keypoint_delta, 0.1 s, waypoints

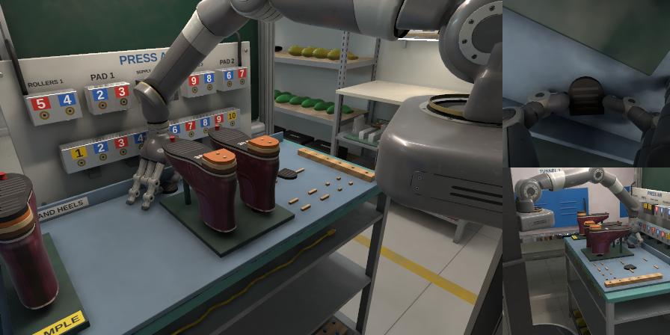R -260 457 850, 0 100 0, -48 0 -87, 45, tips 0 -35 159, 30 117 164, 0 33 161, -30 114 166. Base. Camera 479, -1 42 91, 100 2 0

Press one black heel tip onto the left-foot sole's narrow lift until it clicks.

R500499500493500487507500513t500503498i500498501m500494498r500505495 B500500500
